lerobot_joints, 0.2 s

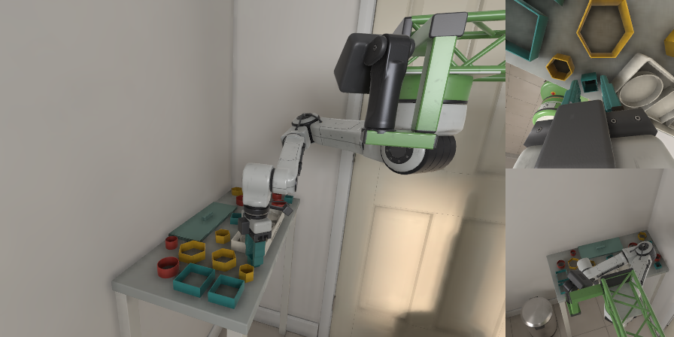R joints 49 93 -113 141 74 -73 52, 682 63 29, 0 1 -100, 67 -74 0, 40. Torso joints 353. Camera 509 640 434, 30 -92 -25, -95 -32 4
{"j1.pos": 48.7, "j2.pos": 93.2, "j3.pos": -113.1, "j4.pos": 140.6, "j5.pos": 73.5, "j6.pos": -72.6, "j7.pos": 51.7, "grip.pos": 43, "t1.pos": 352.6}

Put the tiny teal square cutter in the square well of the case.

{"j1.pos": 48.7, "j2.pos": 93.2, "j3.pos": -113.2, "j4.pos": 140.5, "j5.pos": 73.5, "j6.pos": -72.6, "j7.pos": 51.6, "grip.pos": 27, "t1.pos": 352.6}
